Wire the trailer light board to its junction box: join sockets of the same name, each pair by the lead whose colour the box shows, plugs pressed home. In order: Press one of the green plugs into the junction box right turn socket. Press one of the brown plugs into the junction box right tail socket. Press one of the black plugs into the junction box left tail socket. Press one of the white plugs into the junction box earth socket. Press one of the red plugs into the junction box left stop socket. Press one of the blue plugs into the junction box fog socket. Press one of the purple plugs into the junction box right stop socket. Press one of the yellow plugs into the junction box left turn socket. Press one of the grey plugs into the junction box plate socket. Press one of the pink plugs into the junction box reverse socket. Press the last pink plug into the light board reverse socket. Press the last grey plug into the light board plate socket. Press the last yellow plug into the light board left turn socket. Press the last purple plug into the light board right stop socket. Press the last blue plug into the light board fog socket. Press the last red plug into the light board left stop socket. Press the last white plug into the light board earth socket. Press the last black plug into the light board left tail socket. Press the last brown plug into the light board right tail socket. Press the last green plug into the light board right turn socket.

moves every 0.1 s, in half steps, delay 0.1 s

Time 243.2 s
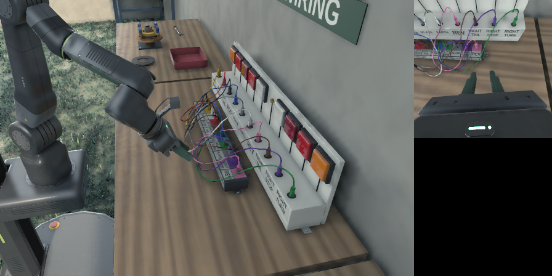C535 R484636426560577521534500406030e383541458

done
